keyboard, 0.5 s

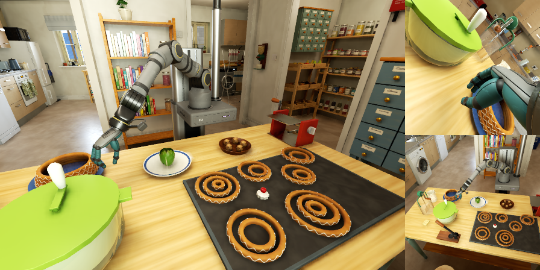R -307 324 497, -5 100 -5, -73 -7 -68, 21, tips 12 22 105, 18 55 105, 4 56 105. Base. Camera 433, 0 41 91, 100 1 0

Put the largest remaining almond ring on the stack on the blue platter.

> d108 r4 s49 i1 q21
